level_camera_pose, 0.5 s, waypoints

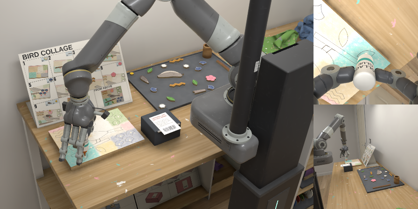R -234 1035 1162, 0 100 0, -32 0 -95, 27, tips 0 -28 158, 30 94 176, 0 22 159, -30 103 173. Base. Camera 1136, 2 60 80, 100 -3 0
R442759541500600500468500405027t500500500i500500500m500500500r500500500 B500500500

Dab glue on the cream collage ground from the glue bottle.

R426756558500600500468500405012t500506497m500490496r500505497
